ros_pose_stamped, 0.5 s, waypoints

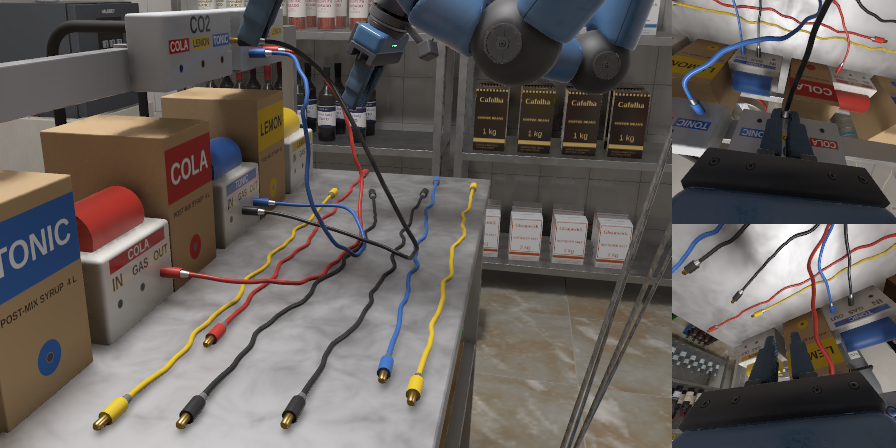R 530 -148 199, 41 -10 -91, 28 96 2, 21. L 609 95 313, 42 0 -91, 0 100 0, 12. Base. Camera 263 974 364, 24 -92 -31, -97 -26 0
right_pose: {position: {x: 0.5295, y: -0.1483, z: 0.1985}, orientation: {x: 0.143, y: 0.966, z: -0.019, w: 0.216}}
right_gripper: {position: 0.0209}
left_pose: {position: {x: 0.6085, y: 0.0945, z: 0.3133}, orientation: {x: 0.000, y: 0.976, z: -0.001, w: 0.216}}
left_gripper: {position: 0.0118}
base: {forward: 0.0000, left: 0.0000, turn_left: 0.000}

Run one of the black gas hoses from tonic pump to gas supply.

right_pose: {position: {x: 0.5282, y: -0.1486, z: 0.1919}, orientation: {x: 0.146, y: 0.965, z: -0.020, w: 0.216}}
left_pose: {position: {x: 0.6082, y: 0.0925, z: 0.3142}, orientation: {x: 0.000, y: 0.976, z: -0.002, w: 0.216}}
left_gripper: {position: 0.0000}
base: {forward: 0.0001, left: 0.0000, turn_left: 0.000}
